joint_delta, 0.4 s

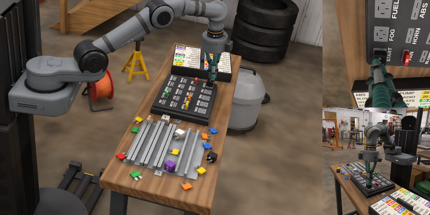R joints -13 -14 51 49 -23 85 57, 678 283 83, 13 10 -99, -80 -57 -16, 2. Torso joints 732. Base. Camera 499 -1274 927, -1 83 -55, 99 8 11

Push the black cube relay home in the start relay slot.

R504495508511509477509498 B500500500
